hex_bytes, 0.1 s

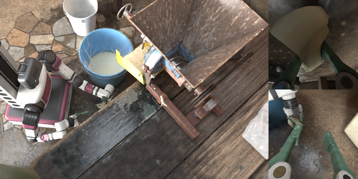R -180 1896 455, 80 44 41, 35 21 -91, 51. L -58 2084 623, -16 96 -23, 90 5 -44, 16. Camera 2141, 8 94 34, 100 -9 0

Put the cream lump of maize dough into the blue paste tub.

8008008008008008007E77CA80777D8327FC859DD5
